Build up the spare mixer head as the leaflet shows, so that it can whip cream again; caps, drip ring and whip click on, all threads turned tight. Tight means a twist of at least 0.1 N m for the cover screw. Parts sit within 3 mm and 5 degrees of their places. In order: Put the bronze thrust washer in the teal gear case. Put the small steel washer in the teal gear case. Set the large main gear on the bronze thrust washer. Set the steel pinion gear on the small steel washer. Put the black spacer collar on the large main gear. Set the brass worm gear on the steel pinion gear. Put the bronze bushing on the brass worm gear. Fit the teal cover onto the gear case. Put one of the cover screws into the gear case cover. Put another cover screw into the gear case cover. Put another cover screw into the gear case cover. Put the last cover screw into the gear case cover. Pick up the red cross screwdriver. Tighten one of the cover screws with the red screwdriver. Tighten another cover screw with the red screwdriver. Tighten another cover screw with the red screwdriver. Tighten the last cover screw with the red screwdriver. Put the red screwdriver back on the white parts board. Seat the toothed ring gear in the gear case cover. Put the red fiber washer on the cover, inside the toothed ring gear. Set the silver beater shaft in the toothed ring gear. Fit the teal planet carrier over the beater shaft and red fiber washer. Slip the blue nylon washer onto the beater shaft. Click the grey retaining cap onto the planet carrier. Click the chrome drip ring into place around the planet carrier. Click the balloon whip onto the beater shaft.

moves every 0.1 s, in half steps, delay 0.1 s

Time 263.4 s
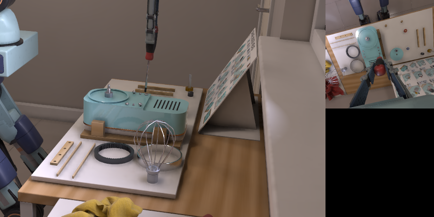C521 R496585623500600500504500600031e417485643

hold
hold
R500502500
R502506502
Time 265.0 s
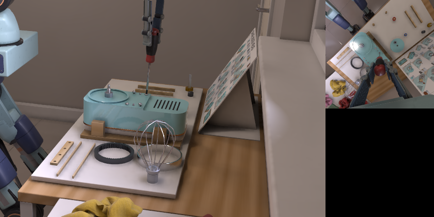C521 R496587622500600500560500580031e419486646

R496508499500550500500
R496508499500538500500
R498508500500528500500
R502500500500492500500
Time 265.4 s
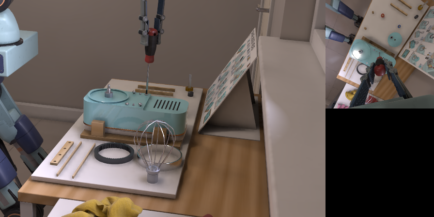C521 R496587622501600500582499558031e419486647

hold
hold
hold
R500500500
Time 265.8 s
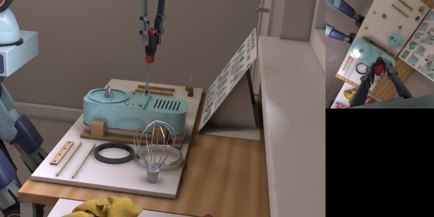C521 R496587622500600500578499562031e419486647

R500498500500498500500
R500490500500496500500
R500482500500496500500
R500476500
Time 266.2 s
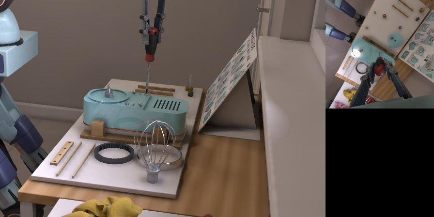C521 R496585622501600500577499564031e418486647

R500478500500492500500
R498482500500480500500
R495490503500462500500
R493496504500442500500
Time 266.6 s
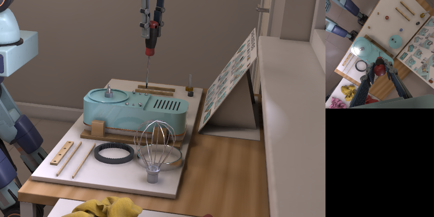C521 R496581622501600500569499572031e417485646

R491502504500428500500
R491502504502424500500
R491502504502424500500
R490502502500422500500
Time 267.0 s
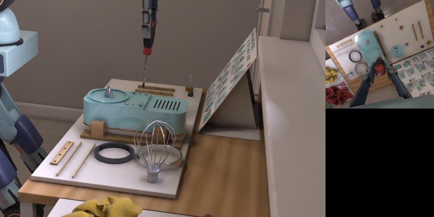C521 R494581623501600501523499597031e414484644

R491502504500422500500
R493500504500422500500
R491502504500422500500
R491502504500422500500
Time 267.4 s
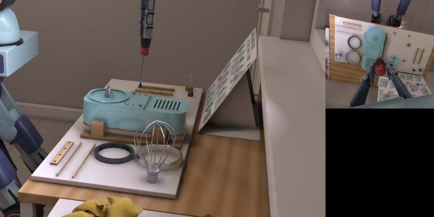C521 R492582623500600500464500593031e412483643

R491502504500424500500
R491502504502424500500
R491502504502422500500
R491502504500422500500
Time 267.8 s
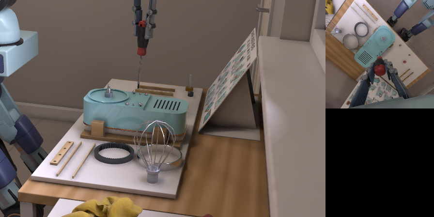C521 R490582624500600500418500557031e410483641

R491502504500422500500
R491500504500422500500
R488500503502422500500
R489502505502424500500
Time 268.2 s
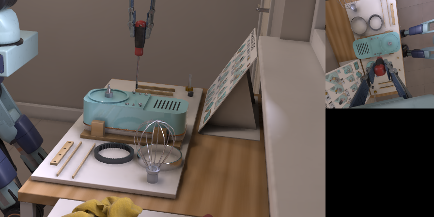C521 R488583625500600500400500501031e409482640

R491502504500424498500
R493502504500422498500
R493502504502424500500
R493502504502426500500
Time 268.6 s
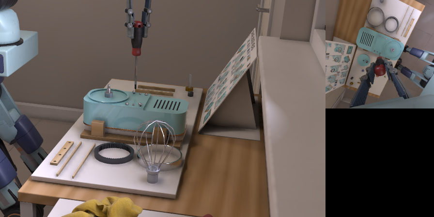C521 R486583626500600500416500446031e406481639

R492500502500436500500
R494500501500452500500
R496500501500470500500
hold
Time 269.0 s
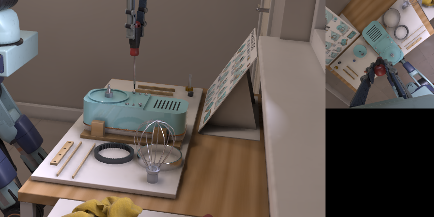C521 R484584626500600500446500416031e405481639

R498500502500498500500
R500500500
hold
R500502498500500500500
R500510498
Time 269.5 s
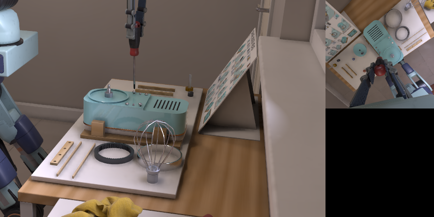C521 R484584626500600500449500414031e405481639

R500516498
R500518498
R500516502500510500500
R502516502500530500500
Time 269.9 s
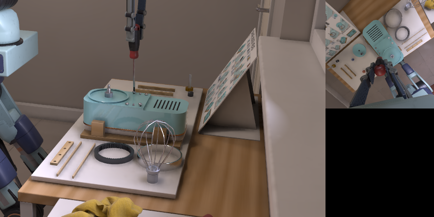C521 R484585626500600500448500415031e406481639

R504512501500548500500
R504510501500554500500
R504508501500554500500
R504506501500554500500
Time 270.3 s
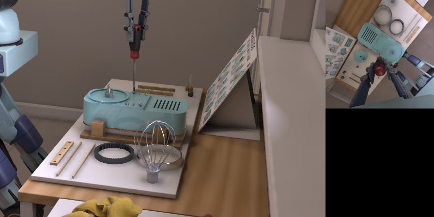C521 R485586626500600500422500437031e406481639

R504506501500554500500
R504506501500554500500
R504508501500554500500
R504508501500556500500
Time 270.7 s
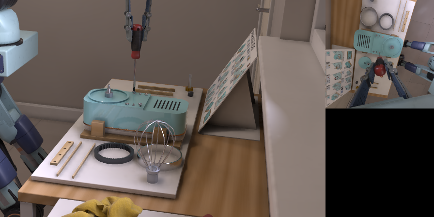C521 R485586627500600500404500473031e407482640

R504506499500556500500
R504508499500554500500
R504508499500554500500
R503506497500554500500
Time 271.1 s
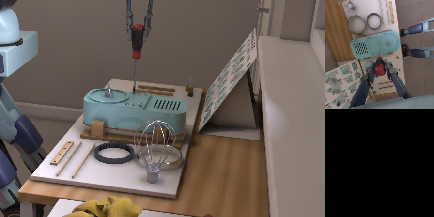C521 R486586627500600500401500514031e408482640

R503508497500556500500
R503508497498554500500
R503508497498554500500
R503508495498554500500
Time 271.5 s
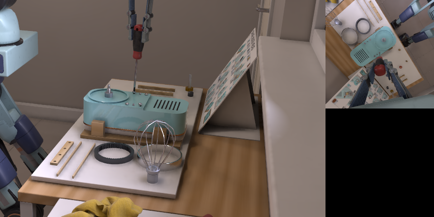C521 R487586626500600500414500552031e409482641

R503508495498554500500
R501506496498556500500
R501506496498554500500
R501508496498554500500
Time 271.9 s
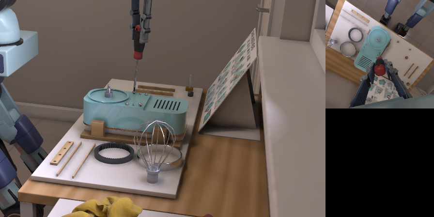C521 R487586625500600501443499582031e410482642

R501508496498554500500
R501508494498556500500
R499508494498554500500
R499506496498554500500
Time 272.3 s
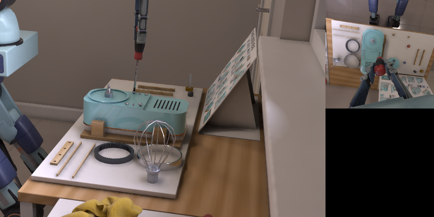C521 R488586625500600501480499598031e410482642

R499508496498554500500
R499508494498556500500
R499508496498556500500
R497508497498554500500
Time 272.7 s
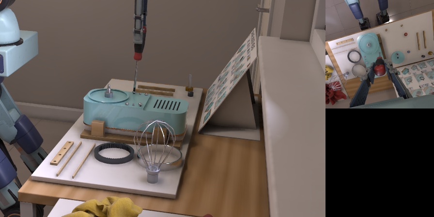C521 R487586624500600501520499598031e410482643

R497506497498554500500
R497508497498554500500
R497508497498554500500
R497506497498554500500
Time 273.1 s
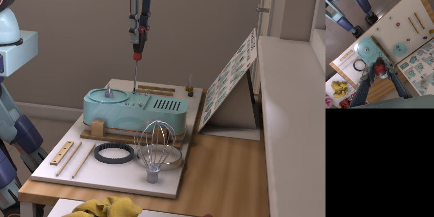C521 R487586623500600501557499582031e410482644

R497508497498556500500
R497508497498556500500
R495506497498554500500
R496508499498554500500
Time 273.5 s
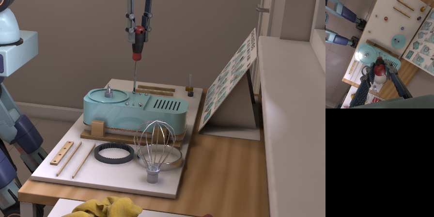C521 R486586623500600501585499552031e410482645

R496508499498554500500
R496508499498556502500
R498506498498556502500
R496506501498554500500
